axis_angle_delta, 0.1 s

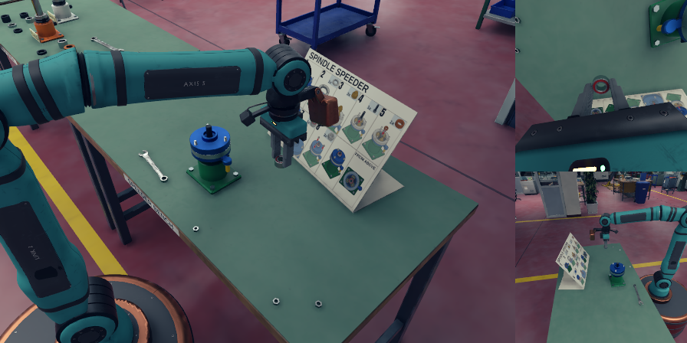R 583 -113 189, 0 0 -100, 0 100 0, 31. Camera 118 -678 789, 43 61 -66, 82 -58 -1

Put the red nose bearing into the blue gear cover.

position: -2.5 8.1 1.7; rotation: 0.97 0.22 -0.03 0.5; gripper: 2.1
